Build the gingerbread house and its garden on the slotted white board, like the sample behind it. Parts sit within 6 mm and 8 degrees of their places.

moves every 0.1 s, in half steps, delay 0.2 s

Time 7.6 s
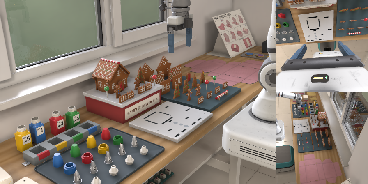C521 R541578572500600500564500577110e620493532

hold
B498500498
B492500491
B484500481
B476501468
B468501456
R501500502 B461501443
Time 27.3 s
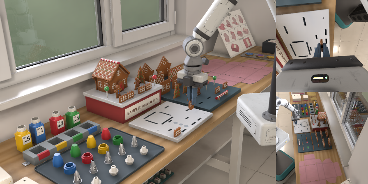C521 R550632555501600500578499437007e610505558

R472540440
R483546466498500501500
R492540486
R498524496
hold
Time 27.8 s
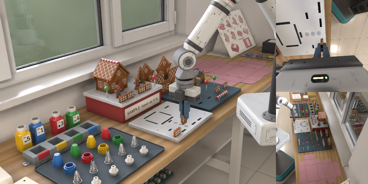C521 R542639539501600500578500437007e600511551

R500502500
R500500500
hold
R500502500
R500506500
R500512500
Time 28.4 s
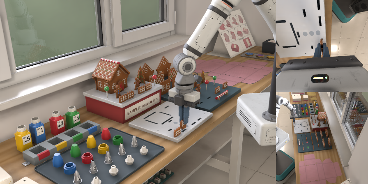C521 R542642539500600500578500437007e599512550

R500514500
R502516499
R502516499
R500514500
R500512500
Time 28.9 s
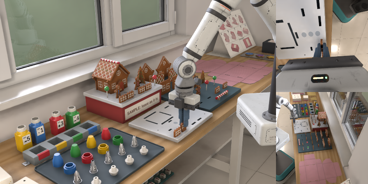C521 R542645539500600500578500437007e597514550

R500508500
hold
hold
R500500500500500500517
hold
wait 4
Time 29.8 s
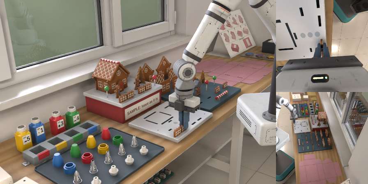C521 R542647539500600500578500437007e596515550

hold
hold
R501490502
R501472502
R503446505
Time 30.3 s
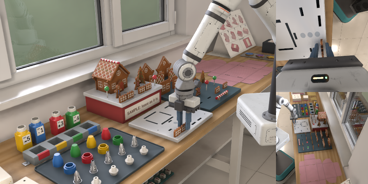C521 R542647539500600500578500437024e596514550

R507420512
R515410531
R527414553
R539432574
R548452588
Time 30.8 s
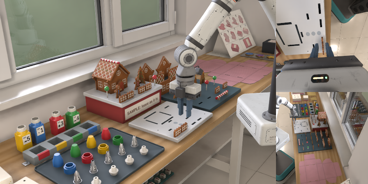C521 R544630543500600500578500437024e610505555

R552472595500502500500
R552486599
R554498602
R554506602
R553512601
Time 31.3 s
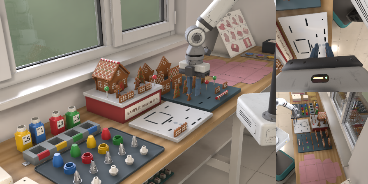C521 R557621565500600499577500437024e624498564

R553516601502502499500
R553520601
R553522601
R553524601
R553524601
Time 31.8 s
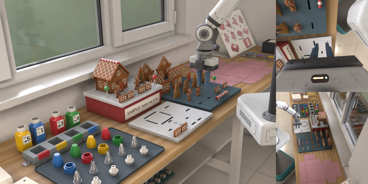C521 R571625591500600499577500436024e629497573

R553524601
R553526601
R552528599501502497500
R550530595
R545530585
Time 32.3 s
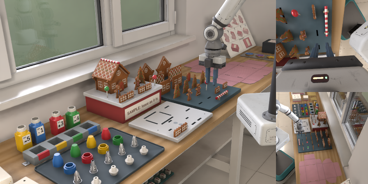C521 R585631615500600499577500436024e629499584

R537530571
R526528552
R515526531
R508518514
R503510505
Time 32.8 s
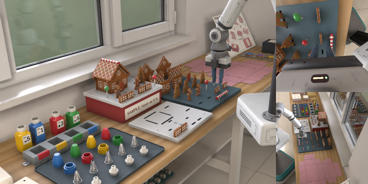C521 R594638633501600499576499435024e628503596

hold
hold
hold
R499512498501500502500
R499524498
R499532498
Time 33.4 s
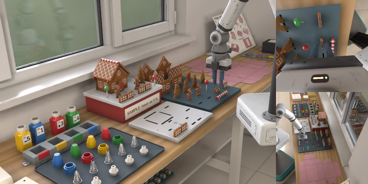C521 R595640634501600499576499435024e627504597

R500530500
R502520499
R502512499
hold
hold
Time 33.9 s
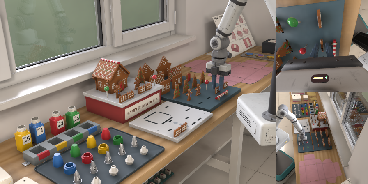C521 R595647634500600500576500435024e623507601

hold
R500500500500500500483
hold
hold
hold
hold
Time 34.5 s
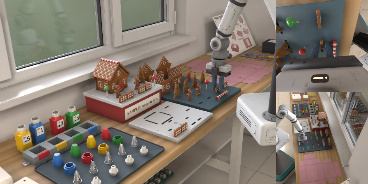C521 R595647634500600500576500435013e623507601

hold
R500490500
R499472498
R494450489
R485432472
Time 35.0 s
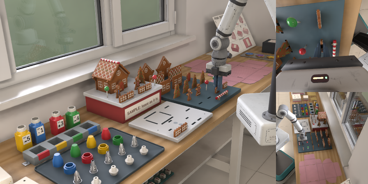C521 R595645634500600500576500435007e625506600

R474432448
R463446425500498500500
R454466409
R450482402
R451492399
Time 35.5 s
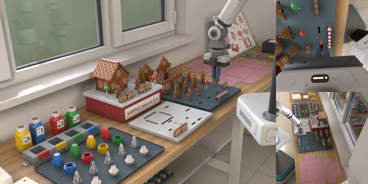C521 R587631620500600500577500436007e631499584

R450500397
R450506397498498501500
R448510398
R448512398
R448514398
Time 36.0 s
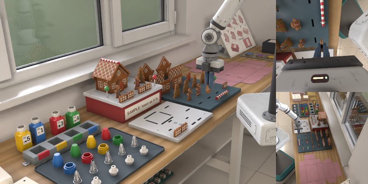C521 R575631594500600500577500437007e626498574

R448516398
R449518400498498501500
R450520402
R452522405
R458524416
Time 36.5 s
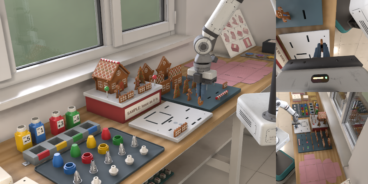C521 R562634569500600500578500437007e616501565

R466524430
R476526452
R485526474
R494520489
hold
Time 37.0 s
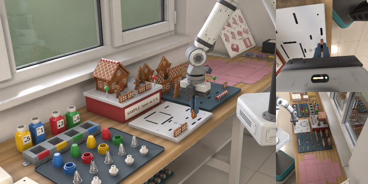C521 R554641554500600500578500437007e607506558

hold
R500500500
hold
R500502500
R502506499
R502512499
R500516500
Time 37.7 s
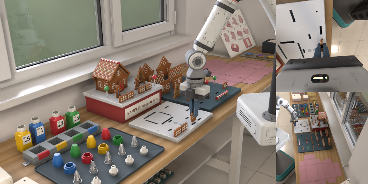C521 R554642554500600499578500437007e605507558

R500516500
R500516500
R500514500
R500512500
hold
